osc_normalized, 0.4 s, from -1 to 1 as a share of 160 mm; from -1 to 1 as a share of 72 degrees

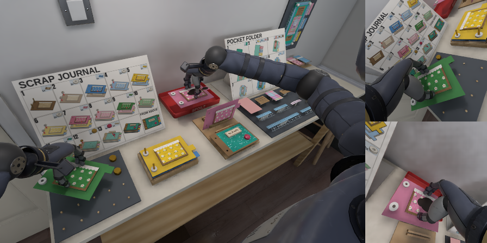R 670 -197 122, 0 0 -100, 100 -10 0, 57, tips 14 10 124, 24 80 126, 7 85 125, -10 43 56, -22 42 51. L 509 300 94, 0 0 -100, -83 56 0, 57, tips 14 -11 125, 24 -81 126, 7 -85 125, -10 -43 56, -22 -41 51. Base. Camera 106 206 598, 61 -39 -69, -50 -86 6

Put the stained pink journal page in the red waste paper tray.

[0.310, -0.219, -0.242, 0.000, 0.000, 0.000, 0.12, 0.000, 0.000, 0.000, 0.000, 0.000, 0.000, 0.000, 0.000, 0.000, 0.000, 0.000, 0.000, 0.000, 0.000, 0.000, 0.000, 0.000, 0.000, 0.000, 0.000, 0.000, 0.12, 0.000, 0.000, 0.000, 0.000, 0.000, 0.000, 0.000, 0.000, 0.000, 0.000, 0.000, 0.000, 0.000, 0.000, 0.000, 0.000, 0.000, 0.000]
